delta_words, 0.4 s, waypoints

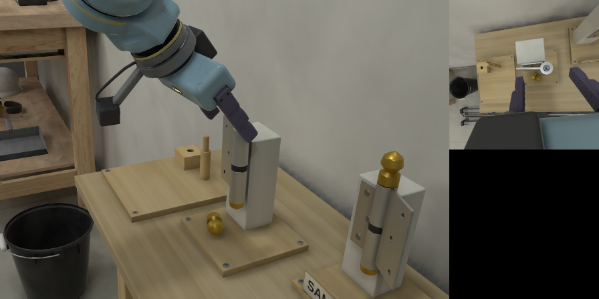R -6 208 554, 52 79 34, 55 0 -83, 67. Camera 371, 2 43 90, 100 -5 0

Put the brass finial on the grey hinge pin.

R right 7 down 6 near 2 tipnear 14 tipleft 20
